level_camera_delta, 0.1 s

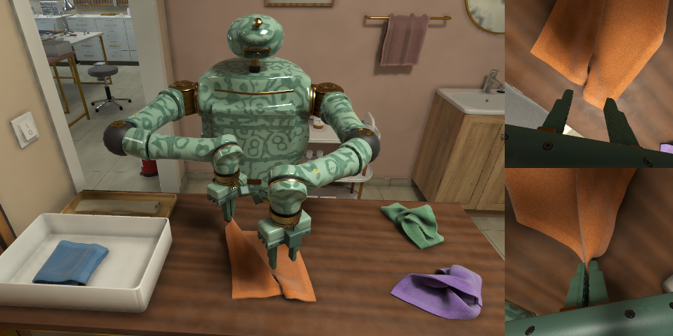R -69 606 750, 0 100 1, -68 0 -73, 4. L 71 580 553, 1 100 0, 89 0 46, 44. Base. Camera 686, 0 51 86, 100 0 0

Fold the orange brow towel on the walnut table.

R515500499500500500497 L500500500 B500487500
